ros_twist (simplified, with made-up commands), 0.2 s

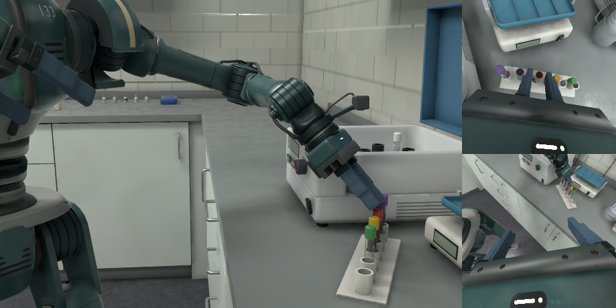R 346 -75 287, 5 81 -59, 96 13 26, 110. L 554 360 108, 67 17 -72, 25 -97 0, 25. Camera 868 -372 361, -63 74 -23, 77 64 0

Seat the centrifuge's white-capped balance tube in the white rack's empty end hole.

right_twist: {linear: {x: 0.000, y: 0.000, z: 0.000}, angular: {x: 0.00, y: 0.00, z: 0.00}}
right_gripper: {position: 0.110}
left_twist: {linear: {x: -0.057, y: 0.054, z: 0.186}, angular: {x: 0.00, y: -0.01, z: 0.13}}
left_gripper: {position: 0.040}
